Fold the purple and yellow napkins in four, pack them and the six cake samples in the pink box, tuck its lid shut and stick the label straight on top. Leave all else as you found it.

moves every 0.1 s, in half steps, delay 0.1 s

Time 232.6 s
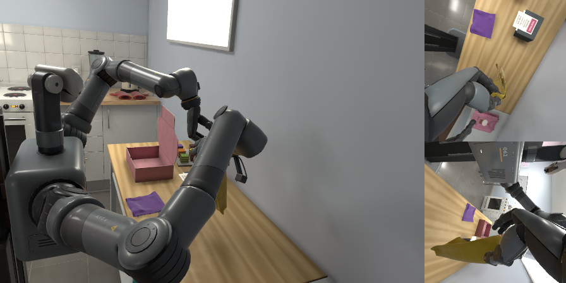C519 R510590459515561578402500519055t516511623i527583625m506583625r484583621e488584346 L513580493587548494548412499000t517458623i524445624m506448625r487452621e407538534

hold
hold
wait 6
R497502499502502499500e501512497 L503500501500496507500
R496504498502506499500e493510490 L507502503499492517500
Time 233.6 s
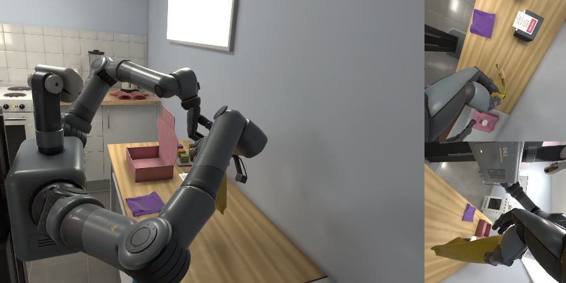C519 R510590458515561578402500519055t516511623i527583625m506583625r484583621e488584346 L513580493587548494548412499000t517458623i524445624m506448625r487452621e407538534

R497506495503508501500e491508487 L508506502499490520500e529494476
R494504494503506501500 L507506503499490520500
R492506496502506499500e493508490 L505504504499490520500
R493504497502506499500 L506504506496492519500
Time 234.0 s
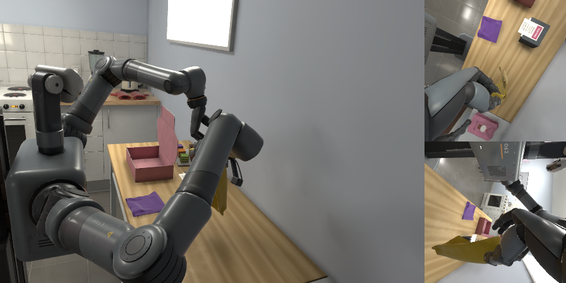C519 R510591458519560578403499524056t516511623i527583625m506583625r484583621e486586344 L514582494580560500560420503000t517458623i524445624m506448625r487452621e413537529

R495506496500506500500 L509506506496492519500
R496506498500506500500e491504489 L509506503499490520500
R495504496503506501500e489508488 L508506504499490520500
R495504496503506501500e488506486 L508504504499490520500
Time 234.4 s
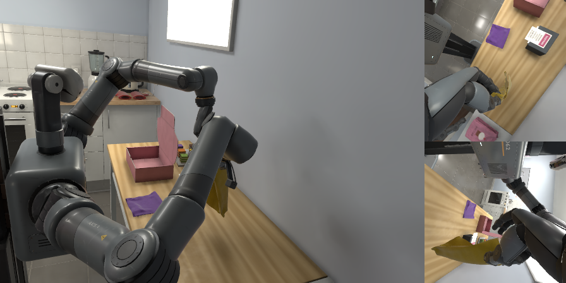C519 R508592457523559577404500528056t516511623i527583625m506583625r484583621e484587341 L515583495570571503571430509000t517458623i524445624m506448625r487452621e420538525

R493504497502506499500e489504488 L508504504499490520500
R493506497502506499500e489506488 L508506504499490520500
R493506497502508499500e487502487 L508506504498490518500
R495504496502508499500e488502489 L508506504499492517500
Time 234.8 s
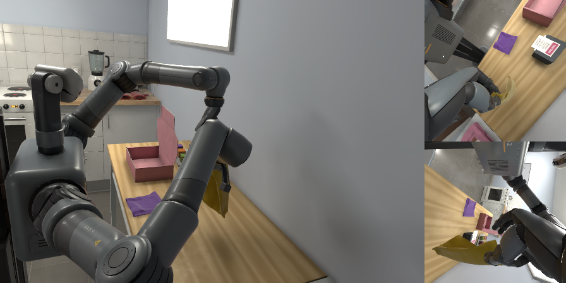C519 R507593456527558577406500533056t516511623i527583625m506583625r484583621e482588339 L516584496558581507580442515000t517458623i524445624m506448625r487452621e428540520

R495504496502506499500e488502489 L508506504499492520500
R493504497501506502500e489500491 L508504504498492518500
Re494500494 L504504502499494510500
R500502500500500500500
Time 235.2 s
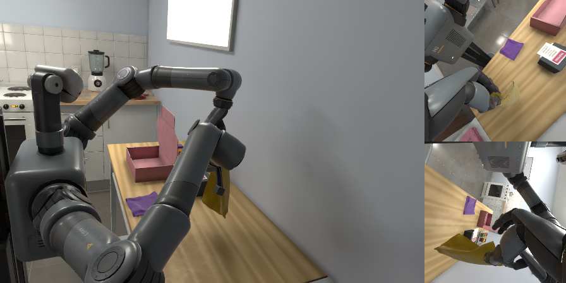C519 R506594456531557576408499538056t516511623i527583625m506583625r484583621e479588336 L517586497545589509586454521000t517458623i524445624m506448625r487452621e436544515

hold
L498498501500500500500
hold
hold
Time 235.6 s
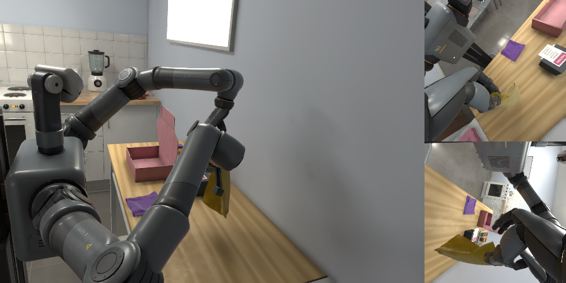C519 R506594456531557576408499538056t516511623i527583625m506583625r484583621e479588336 L517586497544589510586455522000t517458623i524445624m506448625r487452621e436544514

hold
L500500500
hold
hold
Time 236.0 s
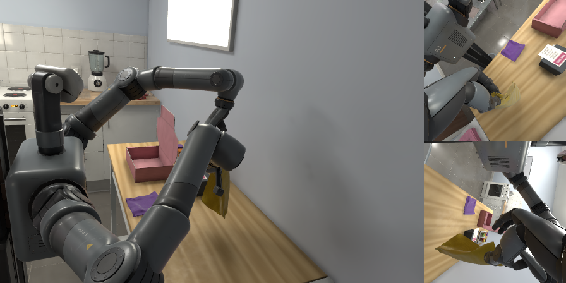C519 R506594456531557576408499538056t516511623i527583625m506583625r484583621e479588336 L517586497544589510587455522000t517458623i524445624m506448625r487452621e436544514

hold
hold
hold
hold
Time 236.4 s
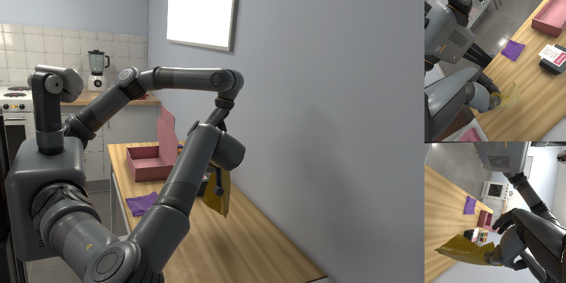C519 R506594456531557576408499538056t516511623i527583625m506583625r484583621e479588336 L518586497544589510587455522000t517458623i524445624m506448625r487452621e436544514

hold
hold
hold
hold
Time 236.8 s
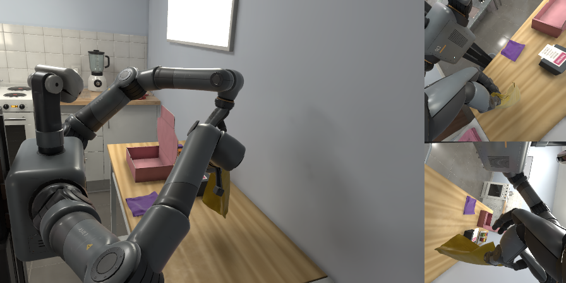C519 R506594456531557576408499538056t516511623i527583625m506583625r484583621e479588336 L518586497544589510587455522000t517458623i524445624m506448625r487452621e436544514

hold
R501502512503502498500r500501500e508514504 L500500507500492500500
R504504524508502497500t501499500m500501500e516530509 L503500515502484499500
R507508529509502496500e517528511 L505500518502480499500
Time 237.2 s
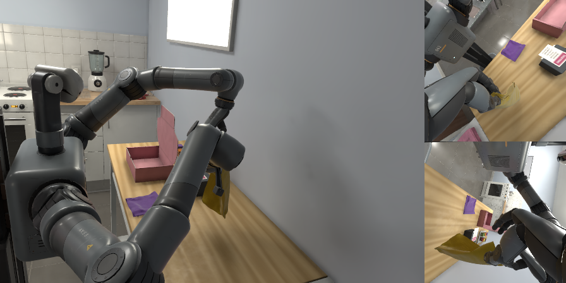C519 R506594456532556576408500539056t516511623i527583625m506583625r484583621e479589337 L517586498544589511586455524000t517458623i524445624m506448625r487452621e436544514

R507508529509502496500i500501500e514520510 L504500517501480497500
R504506528509502496500t500499500 L503500515501480497500
R504506528511502495500m500501500r500501500 L501500516502480499500
R504506528510502493500 L504500517502480499500
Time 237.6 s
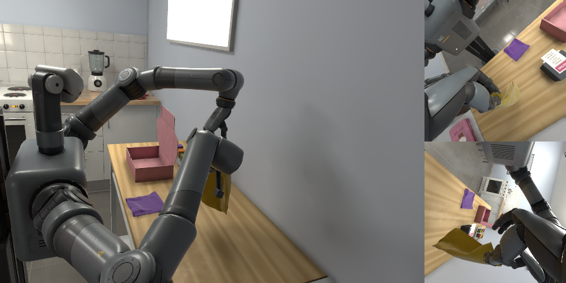C519 R508596463534550580408499540057t517510623i527583625m506584625r484583621e483594339 L518586502543588518581453536000t517458623i524445624m506448625r487452621e436544515

R506508527509502496500t500499500i500501500 L504500517501480497500
R506506527509502496500 L504500517501480497500e497496499
R504506528509502496500 L504500517501482497500e499496496
R504504528509502496500 L503498515502482499500
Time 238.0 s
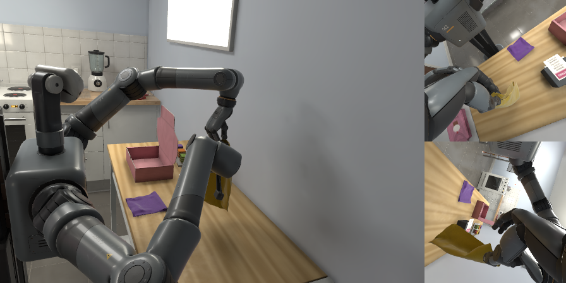C519 R509597469537543583409500541058t517509623i527584625m506584625r484584621e486598342 L519586506541588525574452547000t517458623i524445624m506448625r487452621e436544515

R507506529509502496500t500499500m500501500r500501500 L502498513502482499500
R507506529508502494500 L501500509500488500500
R505506526508502494500
R501504516
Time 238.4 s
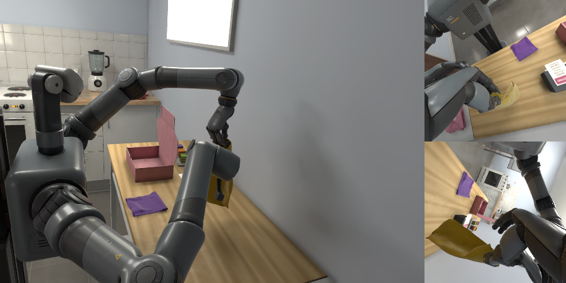C519 R511598476540536585409500542059t517509623i527584625m506585625r484585621e489601345 L520586509538587531567451556000t517458623i524445624m506448625r487452621e436544515

hold
hold
hold
hold
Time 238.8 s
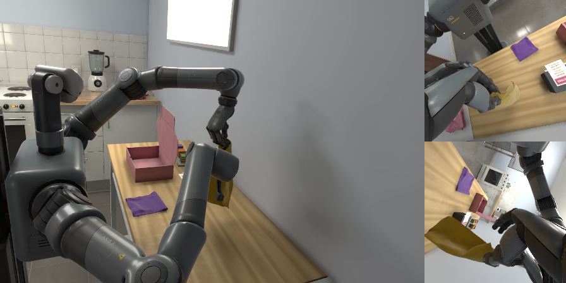C519 R511598478540533585410500543060t517509623i527584625m506585625r484585621e490602346 L520586509538587531567451556000t517458623i524445624m506448625r487452621e436545515

hold
L500500500
hold
hold
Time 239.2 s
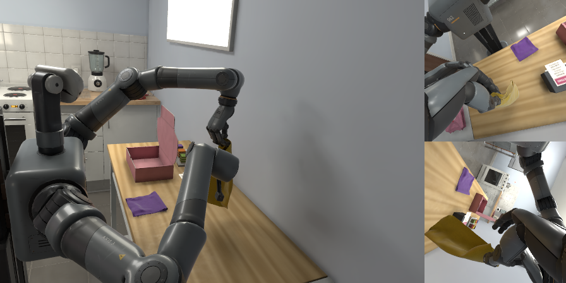C519 R511598478540533585410500543060t517509623i527584625m506585625r484585621e490602346 L520586509538587531567451556000t517458623i524445624m506448625r487452621e436545515

hold
hold
hold
hold
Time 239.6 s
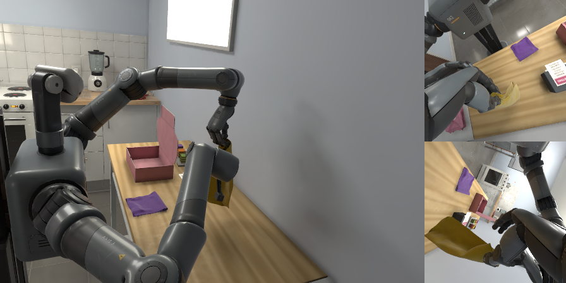C519 R511598478540533585410500543060t517509623i527584625m506585625r484585621e490602346 L520586509538587531567451556000t517458623i524445624m506448625r487452621e436545515

hold
hold
hold
hold
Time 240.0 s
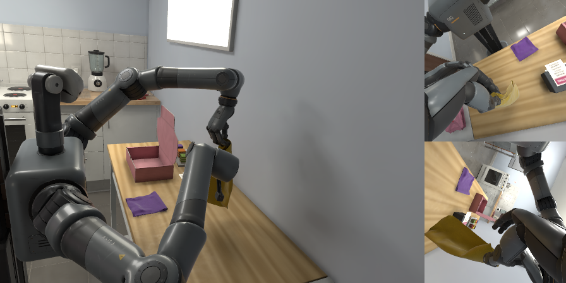C519 R511598478540533585410500543060t517509623i527584625m506585625r484585621e490602346 L520586509538587531567451556000t517458623i524445624m506448625r487452621e436545515

hold
hold
hold
hold
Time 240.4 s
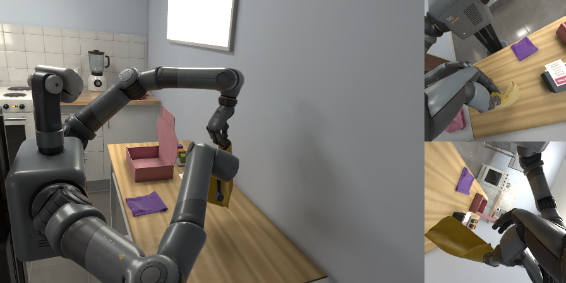C519 R511598478540533585410500543060t517509623i527584625m506585625r484585621e490602346 L520586509538587531567451556000t517458623i524445624m506448625r487452621e436545515

hold
hold
R503502512t500502500i500499500r500499500
R509504525i500498500m500498500r500498500
R512504528t500505500m500499500
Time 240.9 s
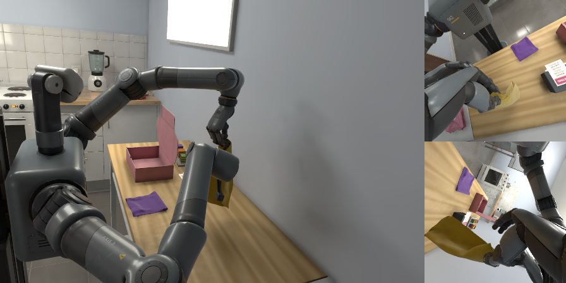C519 R512599479540533585410500543060t517509623i527584625m506585625r484585621e490602347 L520586509538587531567451556000t517458623i524445624m506448625r487452621e436545515

R512504528t500502500i500498500m500498500r500498500
R511504527t500503500r500498500e514498522
R511504527t500507500i500495500m500497500r500497500
R512502526t500500501i500499500m500499500
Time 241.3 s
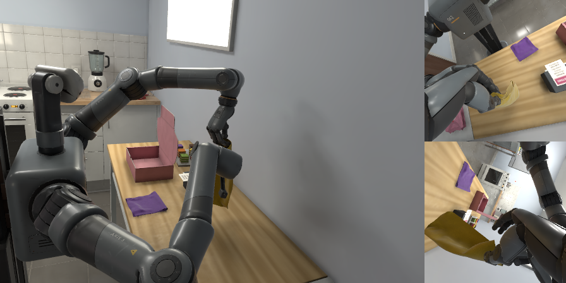C519 R514600485540533585410500543054t517512623i527582625m506583625r484583621e494603353 L520586509538587531567451556000t517458623i524445624m506448625r487452621e436545515

R509504525t500506500i500496500m500498500r500496500 L500500500500502500500
R509504513500496500500t500501500m500498500r500498500 L498500501500510500500
R506502501498490501500t500503499i500498500m500499500r500495500 L498500501498520501500
R506500494498486501500t501512498i499493499m500495499 L498498501498526501500
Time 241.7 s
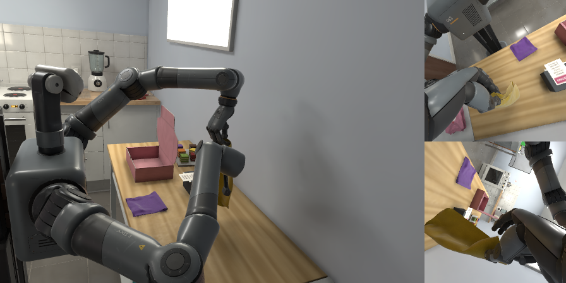C519 R517601490539533586409500542047t517517624i526578625m506581625r485579621e497604358 L520586509539587530569451553000t517458623i524445624m506448625r487452621e436545515

R504500492498486501500t500504500i500495500m500495500r500495500 L500500500498528501500
R506502494497488499500m500495500 L501500502499526503500e502502499
R506502494497488499500t499500501i500497501m500496501r500495500 L498500501499526503500
R506502494497486502500i500497500m500495500 L498498501500526500500
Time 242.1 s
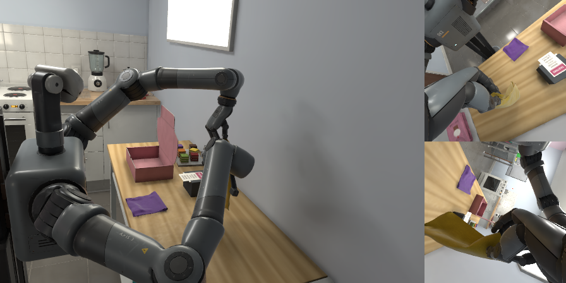C519 R518601488530535589405500532036t517522623i526573625m506576624r485574621e498607361 L520586509543588520579453539000t517458623i524445624m506448625r487452621e436545516

R506502494497486502500t500503500i500495500m500495500r500495500 L498498501500526500500
R505500497497488499500t500503500m500495500 L499500503499526503500
R507502496497488499500t501508498i500495499m500498499r500495500 L499500503499526503500
R504502495498486501500t502520495i499489497m500495498r500495500 L499500503499526503500e500500500
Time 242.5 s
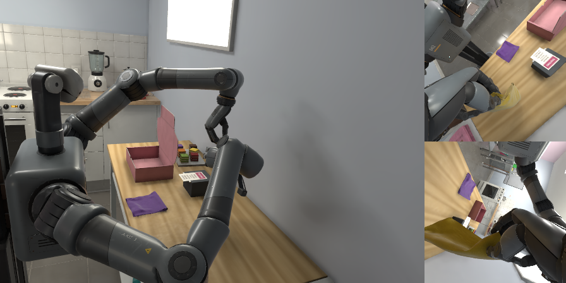C519 R518601487521537590403500523029t517524624i525569625m506571625r485569621e499609364 L520586509545589511586453523000t517458623i524445624m506448625r487452621e436546517

R504502495497486502500t503530489i499483494m500492497 L499498503498524501500
R504500495497488502500t503526490i499485495m500492498r500497500 L500498500500524500500
R504500495498488501500i499490497m500493499r500497500 L498500501501524502500
Rt502511496r500496500 L498500501501516502500
